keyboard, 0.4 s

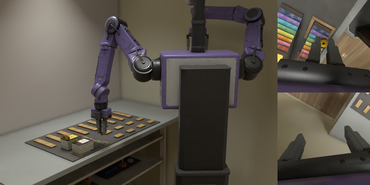R 337 216 1934, 0 100 0, -100 0 -1, 94. L -197 598 1621, 0 100 0, 94 0 -35, 19. Base. Camera 678, 0 24 97, 100 1 0

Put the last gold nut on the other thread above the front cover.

L> a32 r13 s37 q32 x8
